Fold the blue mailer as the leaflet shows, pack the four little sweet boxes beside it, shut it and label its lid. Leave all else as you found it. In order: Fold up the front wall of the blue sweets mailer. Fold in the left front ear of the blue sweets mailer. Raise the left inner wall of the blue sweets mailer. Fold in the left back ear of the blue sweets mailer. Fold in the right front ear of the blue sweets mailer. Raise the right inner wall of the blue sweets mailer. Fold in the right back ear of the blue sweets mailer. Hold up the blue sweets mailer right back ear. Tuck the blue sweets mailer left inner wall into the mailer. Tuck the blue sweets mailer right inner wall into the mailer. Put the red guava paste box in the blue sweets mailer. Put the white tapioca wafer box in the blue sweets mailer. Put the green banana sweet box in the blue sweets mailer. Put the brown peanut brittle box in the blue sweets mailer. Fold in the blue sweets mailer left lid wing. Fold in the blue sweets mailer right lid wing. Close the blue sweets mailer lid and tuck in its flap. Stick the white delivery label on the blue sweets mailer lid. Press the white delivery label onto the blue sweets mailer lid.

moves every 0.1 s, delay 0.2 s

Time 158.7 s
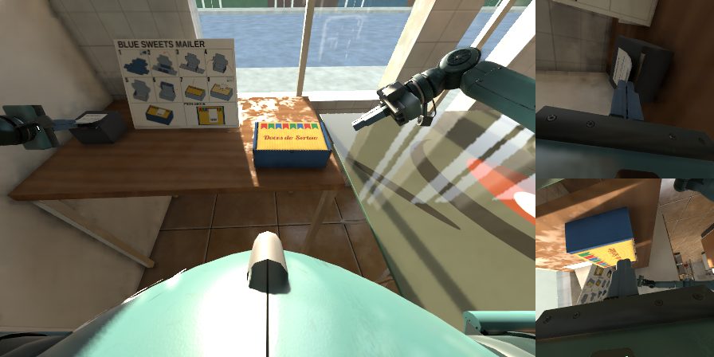C548 R560568359423564500499500400000e620538286 L345574381499542591501591458000e371541261 E500549

L542491497
L552499496
L553499496
L554499495
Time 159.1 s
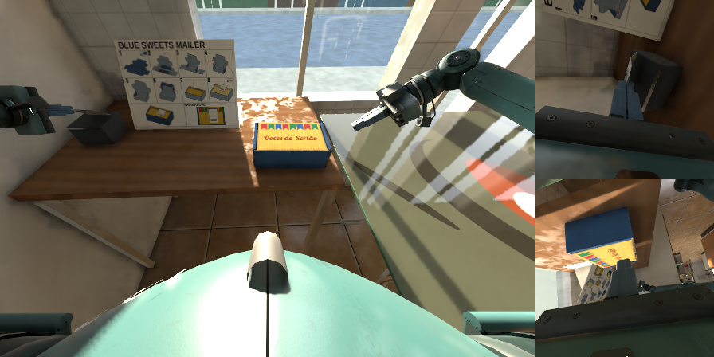C548 R560569359423564500499500400000e620538286 L357566381499543590500590457000e369537256 E500549

L553499495
L553499495
L553499496500501500500
L553499496e501499510
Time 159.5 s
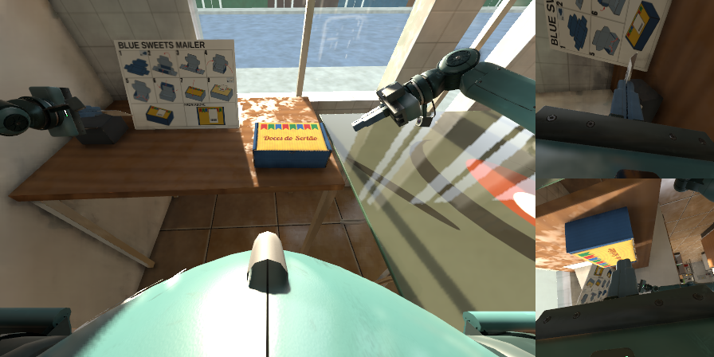C548 R560569359423564500499500400000e620538286 L379565379499542591500591458000e369537255 E500549

L552499496e502498513
L553499496e505499517
L552500495e506500520
L552499495e508499523
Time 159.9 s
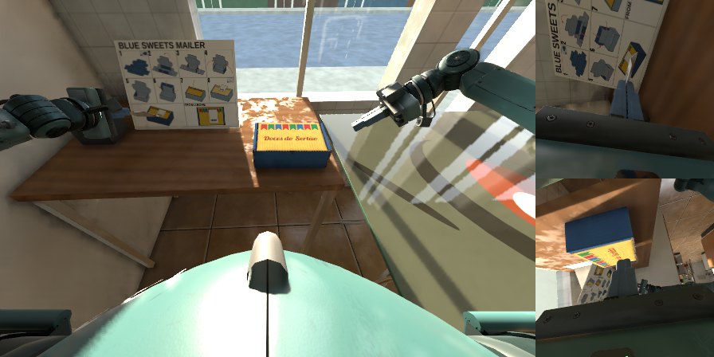C548 R560569359423564500499500400000e620538286 L402565377499542591500591458000e371537260 E500549

L553499495
L552500496
L552500496
L553499496
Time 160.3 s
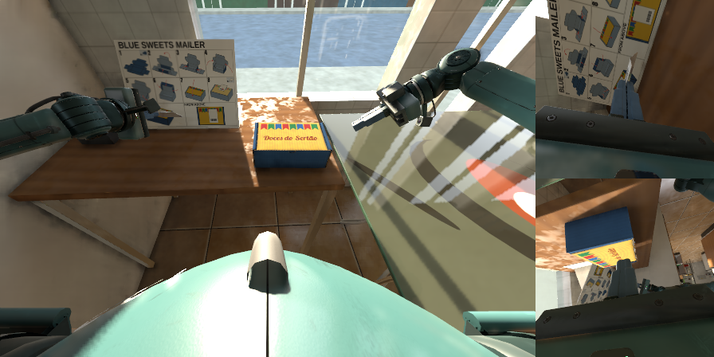C548 R560569359423564500499500400000e620538286 L425565375499542591500591458000e375537272 E500549

L553499495
L552499496e526500536
L552499496e531497537
L552499496500501500500e533497535
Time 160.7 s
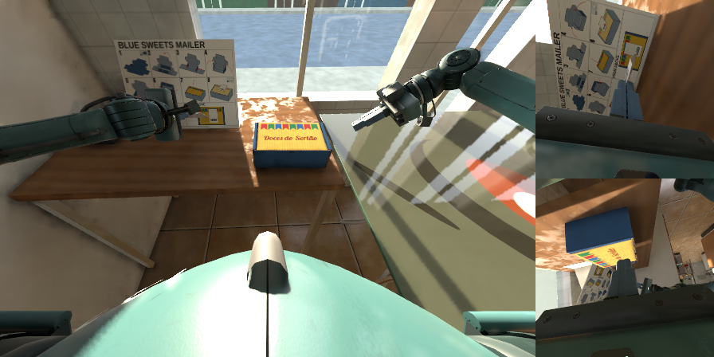C548 R560569359423564500499500400000e620538286 L447564373499543590500591457000e384538287 E500549

L552499495
L552500495
L552500496
L553499496e546500527
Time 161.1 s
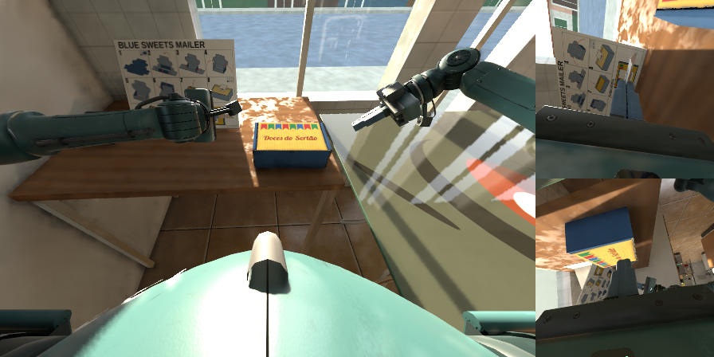C548 R560569359423564500499500400000e620538286 L470564371500543590500590457000e400538301 E500549

L552499496e547497524
L552499495
L553499495
L553499495
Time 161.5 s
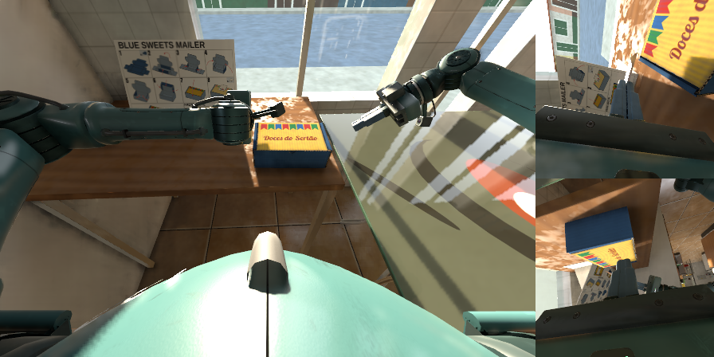C548 R560569359423564500499500400000e620538286 L492564370500543590500590457000e420537311 E500549

L553499496
L552499496
L549499496501501500500e548497502
L530499497e529496499
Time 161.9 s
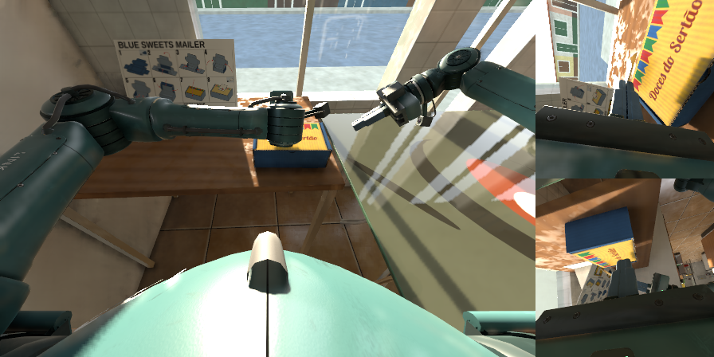C548 R560568359423564500499500400000e620538286 L515563368500543590500590457000e442539315 E500549

L511499499
L500500500
hold
hold
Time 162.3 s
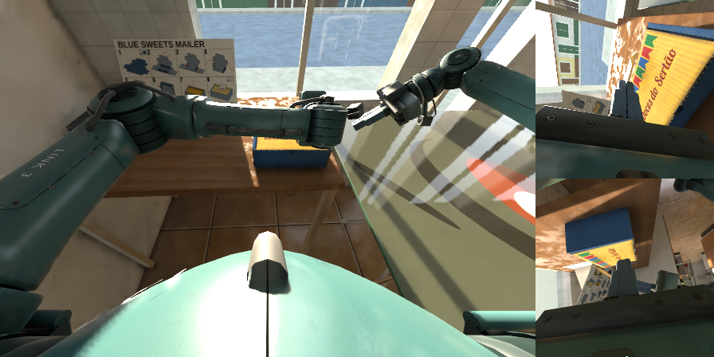C548 R560568359423564500499500400000e620538286 L526563367500542591500591458000e450537315 E500549

hold
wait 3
L499509502
L499517503500499500500
L500519501
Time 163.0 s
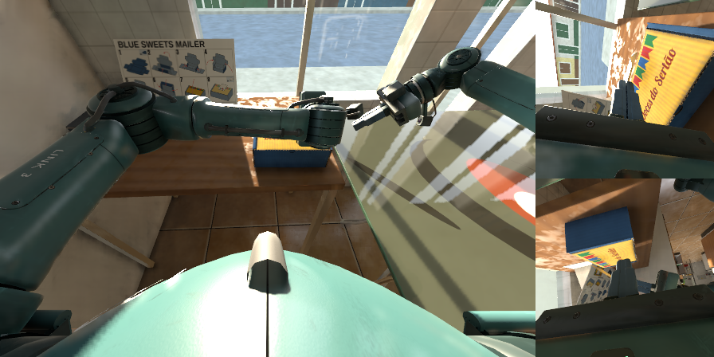C548 R560568359423564500499500400000e620538286 L525563367501542591500591458000e450538315 E500549

L501516497
L500517494
L500519492
L500521491
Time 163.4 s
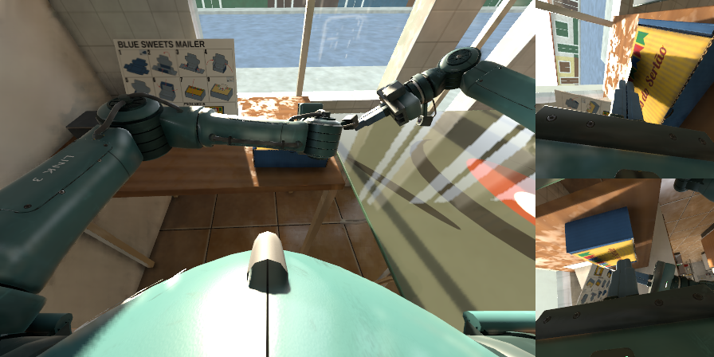C548 R560568359423564500499500400000e620538286 L525571367500542591500591458000e450542315 E500549

L500519493500500500513
L499513496
hold
hold
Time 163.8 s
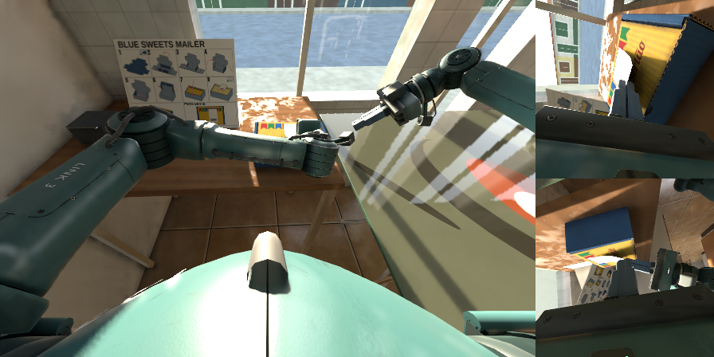C548 R560568359423564500499500400000e620538286 L525579364500542591500591458010e450547314 E500549

L500500499
L500498493
L500497486
L500494482
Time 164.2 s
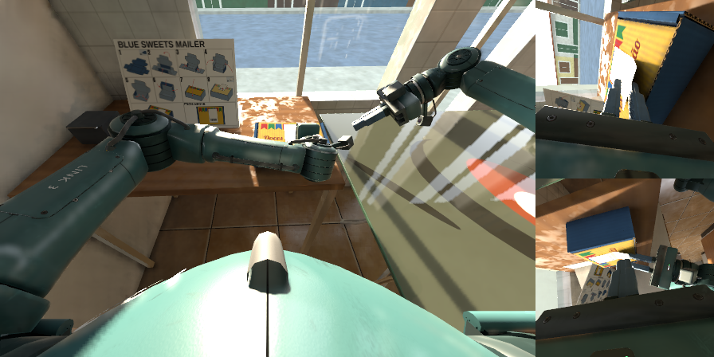C548 R560568359423564500499500400000e620538286 L525579363500542591500591458013e450547314 E500549

L500492486499500500487
L500489508496500500500e499490501
L500489532492500500500e498488501
L500495546490500500500e501490501
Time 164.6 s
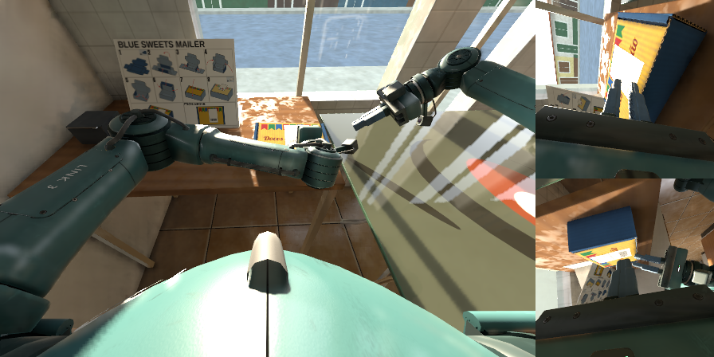C548 R560568359423564500499500400000e620538286 L525577357500543590500590457007e450545315 E500549

L500505547489500500500
L501510546490500500500
L501512543491500500500
L501517527494501500500
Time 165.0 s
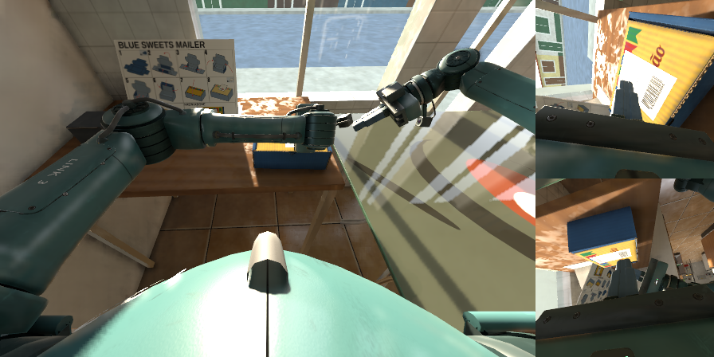C548 R560568359423564500499500400000e620538286 L525576376499556583500583444000e452543315 E500549

L500520510
L500515501
L500507499
L500500499499500500500
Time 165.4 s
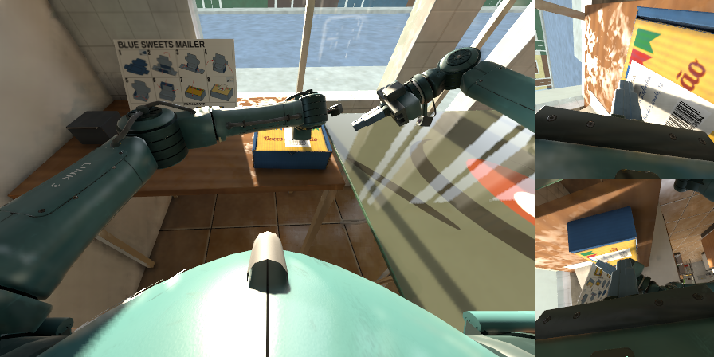C548 R560568359423564501499500400000e620538286 L525581386500561579500579439000e455546314 E500549

L500494496
L500493481
L500497468
L500507475
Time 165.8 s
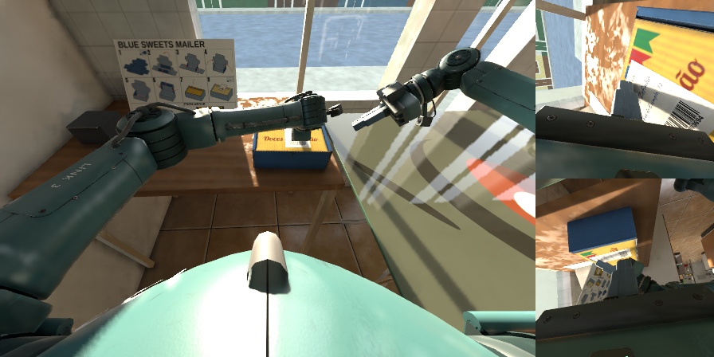C548 R560568359423564500499500400000e620538286 L525580384500561579500579439000e454545314 E500549

L499514491e499503500
L500512499
L500506500
L500500500
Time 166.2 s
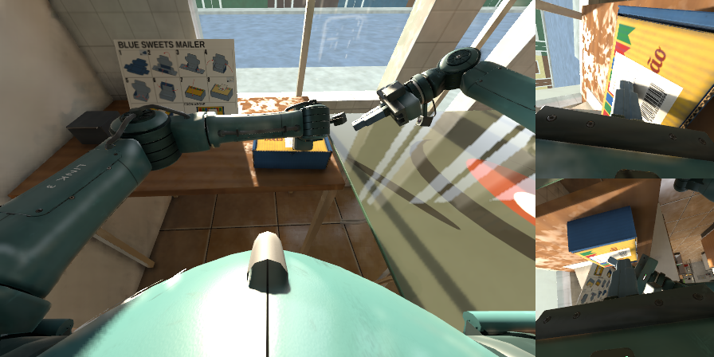C548 R560568359423564500499500400000e620538286 L525582376500561580500580439000e452546315 E500549

L500493497
L500492481
L500496468
L500507475
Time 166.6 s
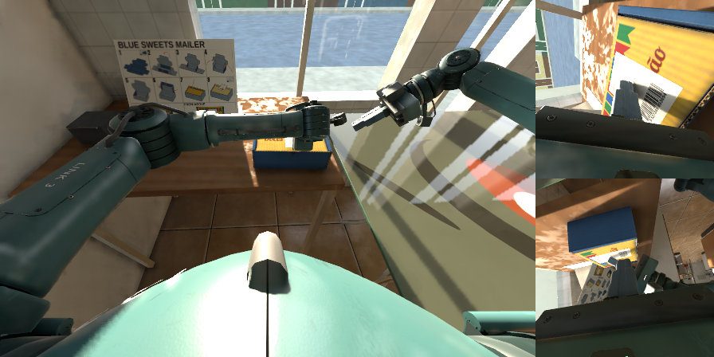C548 R560569359423564500499500400000e620538286 L525580374500561579500579439000e451545315 E500549

L500514491
L500512499
L500505499
L500499500
